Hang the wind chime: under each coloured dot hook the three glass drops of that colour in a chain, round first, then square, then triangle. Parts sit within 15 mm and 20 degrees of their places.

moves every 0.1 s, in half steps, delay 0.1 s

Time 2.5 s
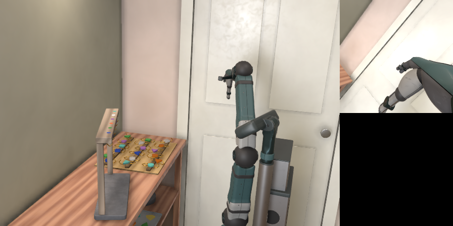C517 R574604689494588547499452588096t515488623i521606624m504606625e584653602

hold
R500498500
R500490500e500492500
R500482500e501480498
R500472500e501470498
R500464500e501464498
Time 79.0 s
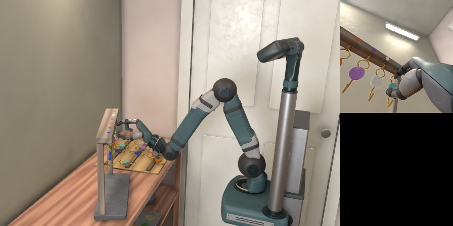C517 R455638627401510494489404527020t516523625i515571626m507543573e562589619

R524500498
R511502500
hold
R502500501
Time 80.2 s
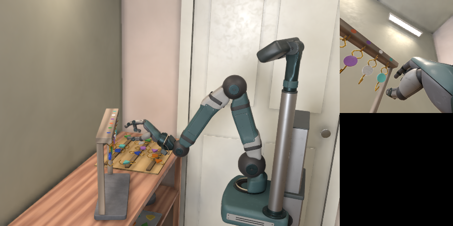C517 R463645637404527506475406525021t516522625i515573626m507543574e571586620

R467566616511524427500
R449564615510518425500
R434560615508512422500
R431558616508506422500
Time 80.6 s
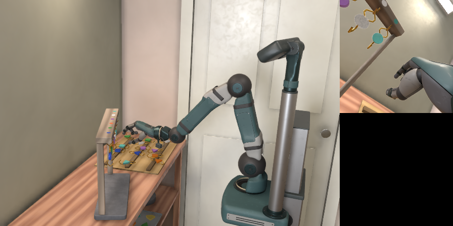C517 R457660660430567523438426525021t516522625i515573626m507543574e574585622

R435556619507500426500
R441556619506496430500
R451554610505494438500
R462550595503492450500
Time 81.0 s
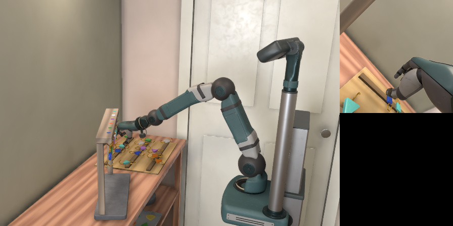C517 R445673683473592528409466523022t516522625i515573626m507543574e558593632

R473548575500494464500
R481544555500496477500
R490536535500498487500
R496524518500498494500
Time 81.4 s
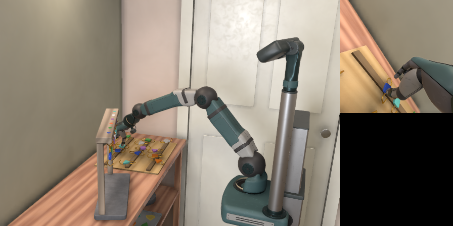C517 R440684700500596527402495518022t516522625i515573626m507543574e542607644

R499512508
hold
hold
hold
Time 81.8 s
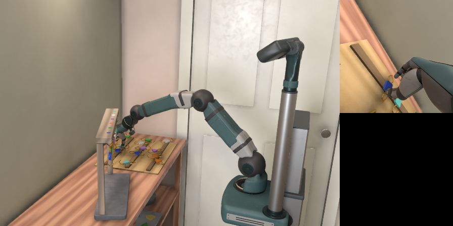C517 R440686701501596528402496518022t516522625i515573626m507543574e541608644

R501510503
R501520504
R501528504500502500500
R500526506
R502522507
